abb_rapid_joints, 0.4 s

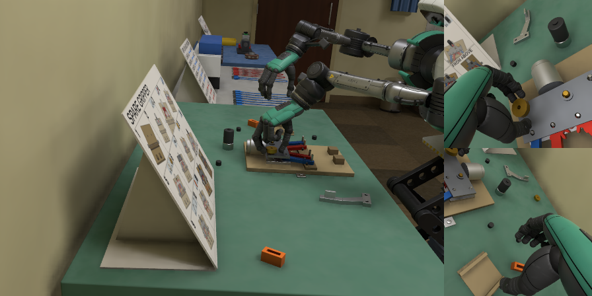R joints 106 57 -83 109 81 -66 23, 555 -151 128, 0 -1 -100, 86 51 -1, 67, tips 15 6 125, 21 88 126, 4 88 126, -12 88 122, -28 90 109. L joints 104 47 -93 104 58 -72 68, 599 148 52, -1 0 -100, -100 -9 1, 33, tips 15 -23 124, 24 -70 125, 6 -71 125, -10 -40 66, -21 -39 60. Torso joints 180. Base. Camera 746 1240 446, -1 -94 -35, -100 -1 5
T_ROB_R: MoveAbsJ [106.1,57.2,-82.8,108.5,81.3,-65.8,23.3], vmax, fine, tool0;
T_ROB_R: g_MoveTo 66.7;
T_ROB_R: Set_thumb [15.2,5.9,124.5];
T_ROB_R: Set_index [20.8,87.6,125.5];
T_ROB_R: Set_middle [4.0,87.5,125.8];
T_ROB_R: Set_ring [-12.2,88.2,122.0];
T_ROB_R: Set_little [-27.5,90.2,108.7];
T_ROB_L: MoveAbsJ [104.3,46.5,-93.3,103.5,57.7,-72.1,68.2], vmax, fine, tool0;
T_ROB_L: g_MoveTo 32.6;
T_ROB_L: Set_thumb [14.8,-22.9,124.0];
T_ROB_L: Set_index [23.8,-70.3,125.2];
T_ROB_L: Set_middle [6.0,-70.6,125.0];
T_ROB_L: Set_ring [-9.6,-40.4,66.2];
T_ROB_L: Set_little [-21.2,-38.8,59.7];
Set_torso [179.6];
Set_base [0.0,0.0,0.0];

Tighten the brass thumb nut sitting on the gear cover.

T_ROB_R: MoveAbsJ [106.0,57.2,-82.9,108.5,81.2,-65.7,23.3], vmax, fine, tool0;
T_ROB_R: g_MoveTo 66.2;
T_ROB_R: Set_thumb [14.9,6.5,124.5];
T_ROB_R: Set_index [20.9,87.1,125.6];
T_ROB_R: Set_middle [4.0,87.4,125.8];
T_ROB_R: Set_ring [-12.2,88.1,122.0];
T_ROB_L: MoveAbsJ [103.1,30.3,-92.2,90.2,56.7,-102.1,109.1], vmax, fine, tool0;
T_ROB_L: Set_thumb [15.1,-23.6,124.1];
T_ROB_L: Set_index [23.8,-69.7,125.2];
T_ROB_L: Set_middle [6.0,-71.1,125.5];
T_ROB_L: Set_ring [-9.7,-40.5,65.8];
T_ROB_L: Set_little [-21.4,-39.2,59.3];
Set_torso [180.5];
Set_base [-0.2,-0.1,0.0];
